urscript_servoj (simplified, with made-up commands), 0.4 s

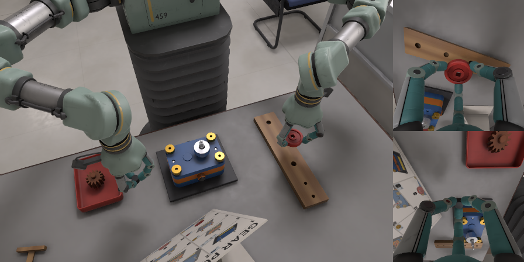R joints 101 43 -106 103 -113 95 59, 501 -230 139, 1 0 -100, -86 50 -1, 12, tips 0 -13 146, 12 7 146, -13 8 146. L joints 91 41 -99 103 -121 98 81, 497 203 100, 0 0 -100, 65 76 0, 48, tips 0 32 146, 28 -16 146, -28 -16 146. Torso joints 332. Base. Camera 864 -162 763, -57 15 -80, 31 95 -5
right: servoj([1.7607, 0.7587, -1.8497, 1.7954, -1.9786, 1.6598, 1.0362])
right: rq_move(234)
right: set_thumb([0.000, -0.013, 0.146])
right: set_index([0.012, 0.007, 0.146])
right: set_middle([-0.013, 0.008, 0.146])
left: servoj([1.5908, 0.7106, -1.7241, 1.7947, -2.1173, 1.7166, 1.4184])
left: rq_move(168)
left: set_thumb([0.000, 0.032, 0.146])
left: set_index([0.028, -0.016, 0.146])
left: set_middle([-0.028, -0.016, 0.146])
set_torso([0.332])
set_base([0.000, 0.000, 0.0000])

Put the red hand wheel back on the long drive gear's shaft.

right: servoj([1.8429, 0.8880, -1.8478, 1.9768, -1.9725, 1.7302, 1.0526])
right: rq_move(255)
right: set_thumb([0.000, 0.002, 0.138])
right: set_index([-0.008, -0.004, 0.133])
right: set_middle([0.007, -0.003, 0.133])
left: servoj([1.6401, 0.4473, -1.6524, 1.8100, -2.1009, 1.8224, 1.6323])
left: rq_move(195)
left: set_thumb([0.000, 0.017, 0.141])
left: set_index([0.009, -0.005, 0.138])
left: set_middle([-0.009, -0.005, 0.138])
set_base([0.000, 0.000, 0.0001])
